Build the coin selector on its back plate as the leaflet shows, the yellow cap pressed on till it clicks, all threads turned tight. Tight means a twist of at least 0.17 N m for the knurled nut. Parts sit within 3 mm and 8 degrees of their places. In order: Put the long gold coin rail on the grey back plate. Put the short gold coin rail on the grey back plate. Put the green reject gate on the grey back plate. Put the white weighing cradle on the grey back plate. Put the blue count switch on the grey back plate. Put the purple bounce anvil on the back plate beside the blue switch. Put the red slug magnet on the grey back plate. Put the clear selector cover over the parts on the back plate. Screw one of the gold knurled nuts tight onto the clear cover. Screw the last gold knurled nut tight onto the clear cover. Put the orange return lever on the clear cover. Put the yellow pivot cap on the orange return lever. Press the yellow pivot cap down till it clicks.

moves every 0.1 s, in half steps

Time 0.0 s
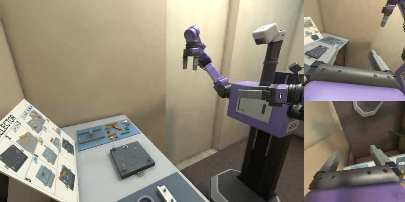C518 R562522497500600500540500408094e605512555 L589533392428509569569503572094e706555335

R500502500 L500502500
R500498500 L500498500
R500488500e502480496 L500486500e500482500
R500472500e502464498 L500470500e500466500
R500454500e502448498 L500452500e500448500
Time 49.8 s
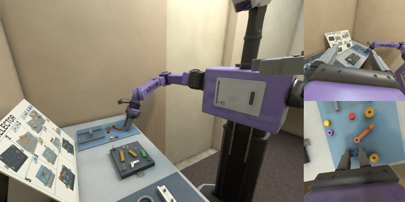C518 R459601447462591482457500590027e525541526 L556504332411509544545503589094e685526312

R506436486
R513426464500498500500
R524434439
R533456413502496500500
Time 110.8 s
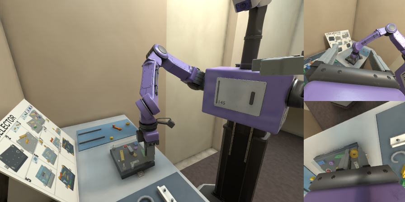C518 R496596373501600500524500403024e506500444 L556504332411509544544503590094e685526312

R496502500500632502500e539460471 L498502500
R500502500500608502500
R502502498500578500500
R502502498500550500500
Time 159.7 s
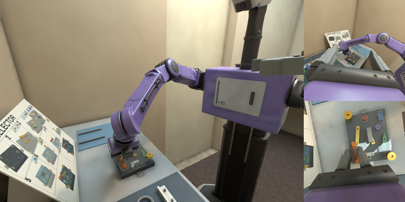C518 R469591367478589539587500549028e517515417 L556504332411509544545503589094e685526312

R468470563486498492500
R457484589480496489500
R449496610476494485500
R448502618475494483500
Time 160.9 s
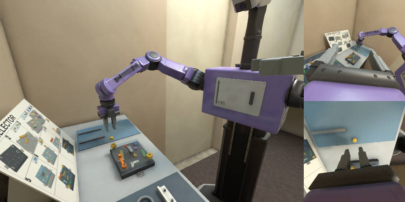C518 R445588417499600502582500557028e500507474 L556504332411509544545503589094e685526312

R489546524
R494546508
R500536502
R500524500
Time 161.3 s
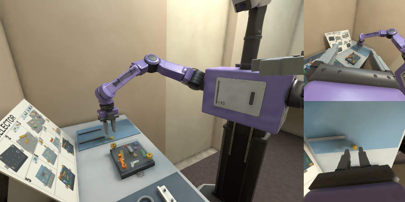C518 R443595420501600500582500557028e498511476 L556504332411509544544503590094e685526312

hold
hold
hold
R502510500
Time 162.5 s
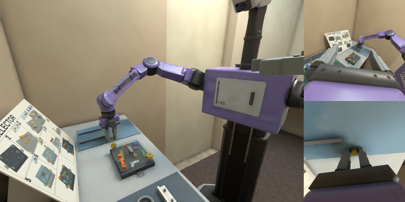C518 R444604420500600500582500557028e497514475 L556504332411509544545503589094e685526312

hold
hold
R500502500500500500472
hold
hold
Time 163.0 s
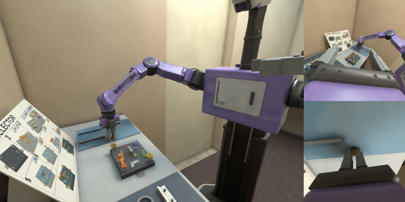C518 R444604420500600500582500557015e497514475 L556504332411509544545503589094e685526312

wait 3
R500494500
R500482500
R502458496
R506436488
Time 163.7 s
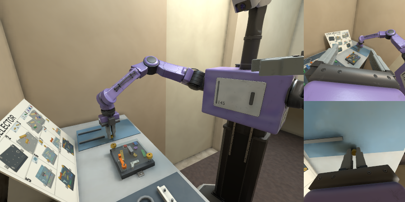C518 R444600420500600500582500557015e497513475 L556504332411509544545503589094e685526312

R517424463500504500500
R530426435500510500500
R545448409502514500500
R553470390502516500500e508472432
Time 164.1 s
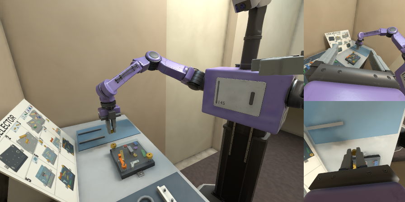C518 R449588409500600500585500553015e500506471 L556504332411509544545503589094e685526312

R556490382500516500500
R556498380498516500500
R556502380498516500500
R558502380498518500500
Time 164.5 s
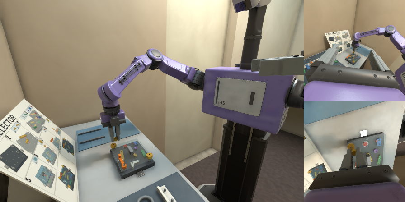C518 R459587389500600500590500544015e501504457 L556504332411509544544503590094e685526312

R558504380500518500500
R558502380500516500500
R552502388500516500500e523516413
R547504400498514500500
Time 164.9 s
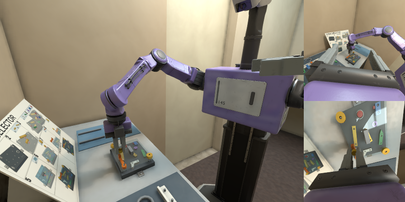C518 R468587369500600501594500535015e505505440 L556505332411509544544503590094e685526312

R536510427498510500500
R523518453498506500500
R511522478
R504522492
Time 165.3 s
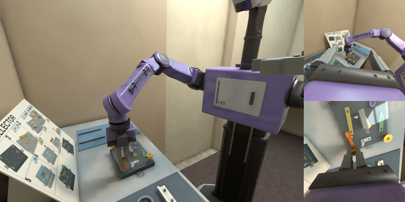C518 R472589361500600500595500532015e507508432 L556504332411509544544503590094e685526312

R500516498
R500512500
hold
hold
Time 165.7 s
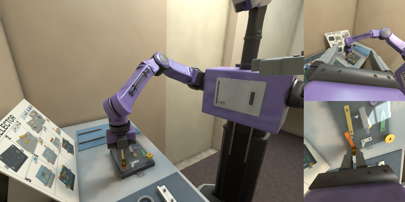C518 R473591361500600500595500532015e507509432 L556504332411509544545503589094e685526312

hold
R500504500
R500506500
R500510500
R500512500
R500512500
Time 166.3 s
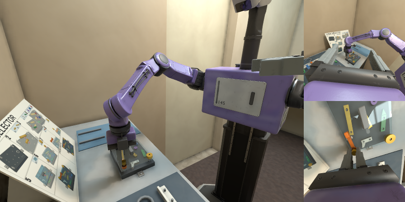C518 R472592361500600500595500532015e507510432 L556504332411509544545503589094e685526312

R500512500
R500512500
R502516500
R502520500
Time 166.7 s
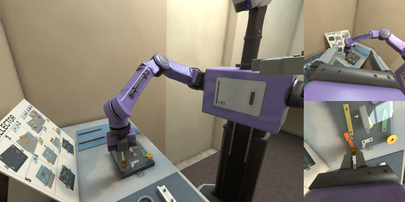C518 R472593361500600500595500531015e507510431 L556504332411509544545503589094e685526312

R500526500
R500530500
R500534500
hold
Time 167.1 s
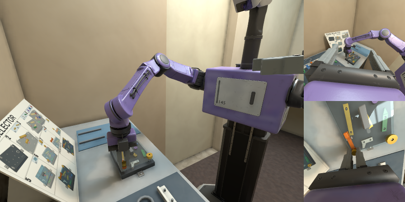C518 R473593361499600499595501531015e507511431 L557504332411509544545503589094e685526312

R500534502
hold
hold
R500528502
hold
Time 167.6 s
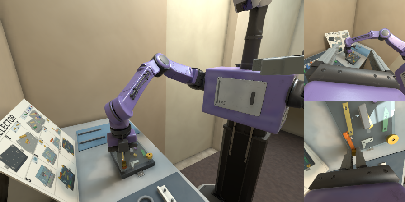C518 R473594361499600499595501531015e507511431 L557504332411509544544503589094e685526312

hold
R500520502
R500512502
R500506502
R500504502
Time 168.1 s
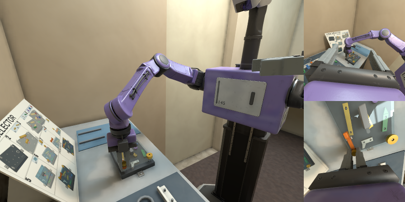C518 R473594361500600499595500531015e507510431 L556504332411509544545503589094e685526312

hold
hold
R500504500502500500510
R500504500500500500508
hold
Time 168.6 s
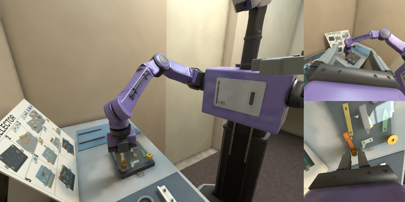C518 R473594361500600500595500531023e507511431 L556504332411509544545503589094e685526312

hold
hold
hold
R500500500
R500496500
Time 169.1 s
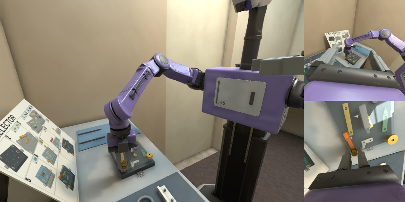C518 R473594361500600500595500531023e507510431 L556504332411509544545503589094e685526312

R500490500
R500482502
R500478500
R500478500
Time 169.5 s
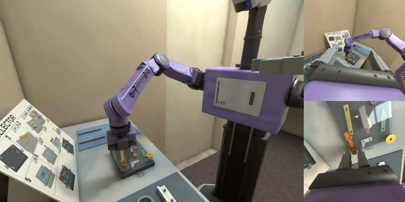C518 R473591361500600500595500531023e508509432 L556504332411509544545503589094e685526312

R500484500
hold
hold
hold
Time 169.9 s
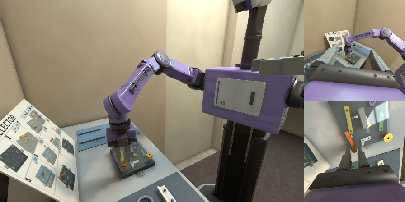C518 R473589361500600500595500532023e508508432 L556504332411509544545503589094e685526312

R500502500500500500477
hold
hold
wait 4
R500506500
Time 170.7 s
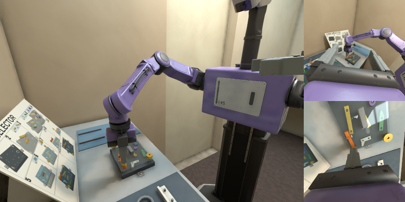C518 R473589361500600500595500532000e508508432 L556504332411509544545503589094e685526312

R500508500
R500512500
R500516500
R500520502
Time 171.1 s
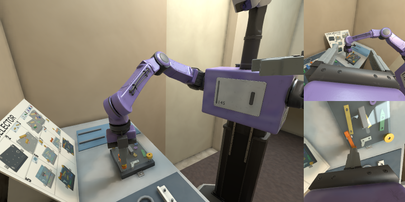C518 R473590361500600500595500531000e508508432 L556504332411509544545503589094e685526312

R500526502
R500534502
R500542502502500498500
R500544502
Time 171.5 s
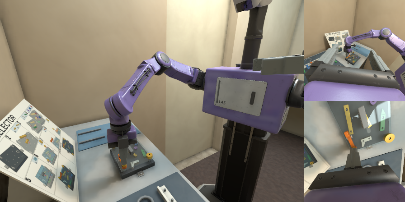C518 R473591361499600499595501531000e508509431 L557504332411509544544503589094e685526312

hold
hold
hold
R500532502
R500524502
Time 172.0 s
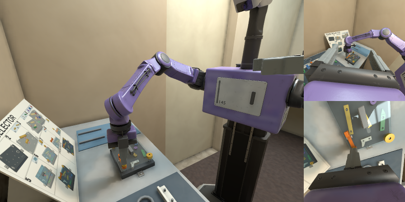C518 R473591361499600499595501531000e508509431 L557504332411509544544503589094e685526312

R500514502
R500504502
R500500502
R500498502
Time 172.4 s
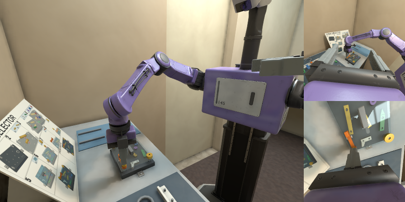C518 R473591361500600500595500531000e508509431 L556505332411509544545503589094e685526312

hold
R500498500
hold
hold
hold
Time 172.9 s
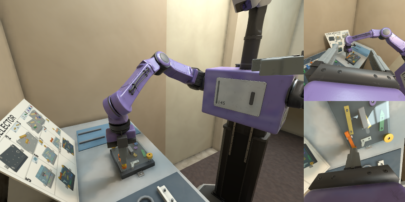C518 R473590361500600500595500531000e508508432 L556504332411509544545503589094e685526312

R500502500500500500523
hold
hold
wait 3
R500506500
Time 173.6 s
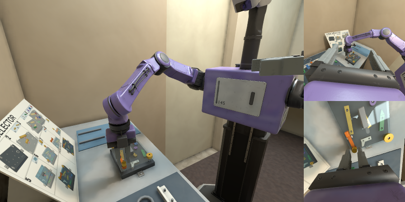C518 R473590361500600500595500531023e508508431 L556504332411509544545503589094e685526312

R500510500
R500516500
R500520500
R500520502
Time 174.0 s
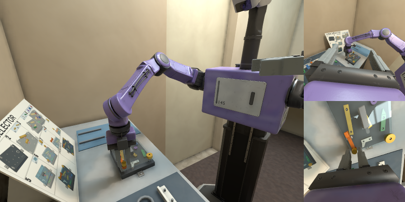C518 R473592361500600500595500531023e508509431 L556504332411509544545503589094e685526312

R500516500
R500510500
R500506500
hold
hold
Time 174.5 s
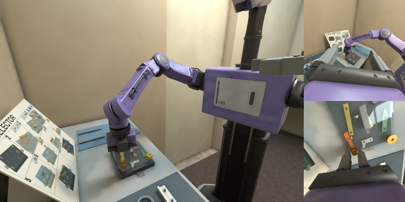C518 R473594361500600500595500531023e508510431 L556504332411509544545503589094e685526312

R500502500500500500477
hold
hold
R500502500
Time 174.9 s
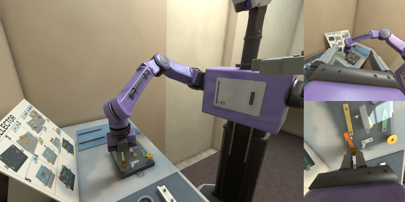C518 R473594361500600500595500531015e508510431 L556504332411509544545503589094e685526312

hold
hold
R500500500
hold
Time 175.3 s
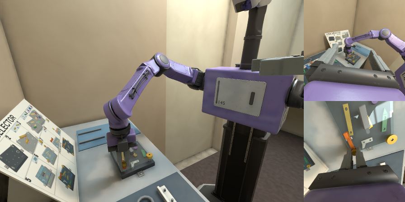C518 R473594361500600500595500531015e508510431 L556504332411509544545503589094e685526312

R500498500
hold
hold
R500498500500500500540
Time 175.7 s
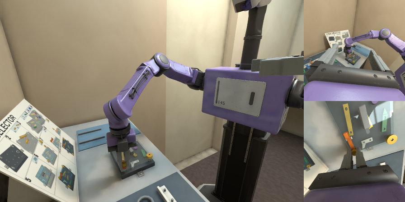C518 R473594361501600500595499531015e508510431 L556504332411509544545503589094e685526312

R500498500500500500540
R500498500500500500540
R502502500500500500523
R500504500
